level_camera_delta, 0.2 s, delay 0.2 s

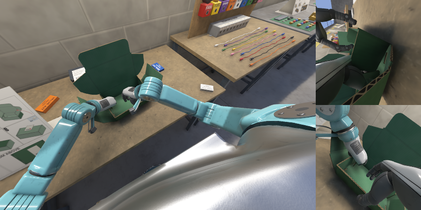R -138 446 307, -17 99 1, -71 -13 69, 60, tips 15 10 124, 21 84 125, 4 84 125. L -281 488 338, -44 73 52, -79 -5 -61, 0, tips 17 -40 124, 22 -53 126, 5 -51 124. Base. Head -28 56. Camera 522, 0 83 56, 100 0 0

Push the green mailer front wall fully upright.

R482501487491531510501t500500500i500500500m500501500 L500509499498500500500t504478491i497516493m500502499 B500500500
